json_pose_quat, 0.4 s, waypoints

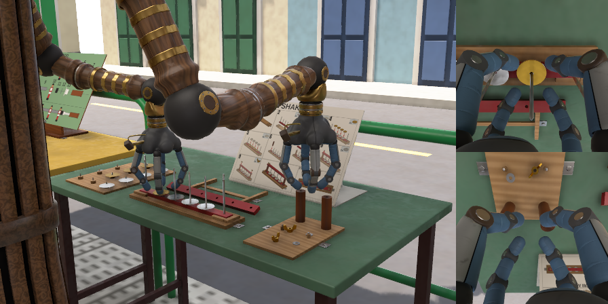R 537 -422 113, 0 0 -100, 71 70 0, 39, tips 0 -30 179, 29 0 179, 0 29 179, -29 0 179. L 421 32 47, 0 0 -100, -70 71 0, 60, tips 0 40 179, 39 0 178, 0 -40 178, -40 0 179. Base. Camera -557 -1135 520, 72 65 -24, 67 -74 -2
{"right": {"position": [0.537, -0.422, 0.113], "rotation": [0.000, -0.387, -0.922, 0.000], "gripper": 0.039, "thumb": [0.000, -0.030, 0.179], "index": [0.029, 0.000, 0.179], "middle": [0.000, 0.029, 0.179], "ring": [-0.029, 0.000, 0.179]}, "left": {"position": [0.421, 0.032, 0.047], "rotation": [0.002, -0.380, 0.925, -0.001], "gripper": 0.060, "thumb": [0.000, 0.040, 0.179], "index": [0.039, 0.000, 0.178], "middle": [0.000, -0.040, 0.178], "ring": [-0.040, 0.000, 0.179]}, "base": [0.000, 0.000, 0.000]}

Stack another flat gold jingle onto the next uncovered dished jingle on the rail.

{"right": {"gripper": 0.040, "index": [0.030, 0.000, 0.179], "middle": [0.000, 0.030, 0.179], "ring": [-0.030, 0.000, 0.179]}, "left": {"position": [0.426, 0.066, 0.122], "rotation": [0.001, -0.380, 0.925, 0.000], "index": [0.040, 0.000, 0.178], "ring": [-0.039, 0.000, 0.179]}}
